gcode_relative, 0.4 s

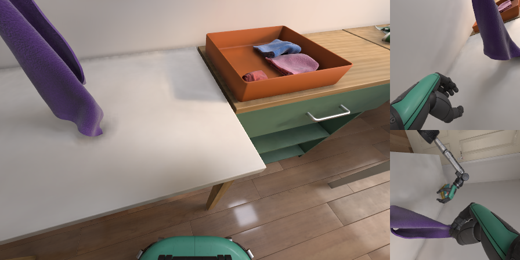R 497 257 1119, 62 33 -72, -35 93 13, 0, tips 16 40 124, 16 57 126, 4 52 126, -13 48 122, -27 50 109. L 475 521 944, 10 -6 -99, -90 42 -12, 34, tips 15 -23 125, 21 -71 126, 4 -71 125, -13 -72 122, -27 -74 109. Base. Head 0 32. Camera 245 0 1086, 59 0 -80, 0 -100 0

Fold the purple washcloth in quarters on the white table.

T1 G91 G1 X9.5 Y-24.1 Z-47.1 A-2.2 B3.6 C-1.7 S0.0
T2 G91 G1 X0.2 Y-0.6 Z-3.2 A0.7 B1.3 C0.4 S34.1
